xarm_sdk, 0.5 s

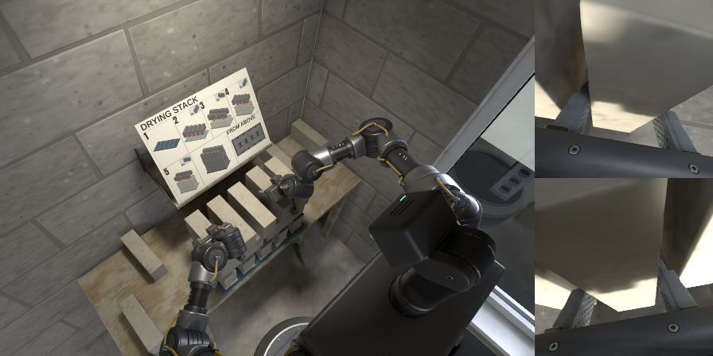R 577 -203 1005, 63 0 -78, 0 100 -1, 60. L 576 75 989, 63 0 -78, -1 100 0, 60. Base. Camera 124 297 2068, 38 -41 -83, -67 -74 5
right.set_servo_cartesian([577.2, -202.7, 1005.1, -179.6, 38.7, -179.7])
right.set_gripper_position(463)
left.set_servo_cartesian([576.3, 75.4, 989.2, -180.0, 38.8, -179.6])
left.set_gripper_position(463)
base.move(0.0, 0.0, 0.0)

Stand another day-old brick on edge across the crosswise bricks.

right.set_servo_cartesian([571.8, -203.0, 991.5, -179.8, 39.1, -179.7])
right.set_gripper_position(386)
left.set_servo_cartesian([571.5, 75.2, 990.8, -179.9, 38.9, -179.7])
left.set_gripper_position(388)
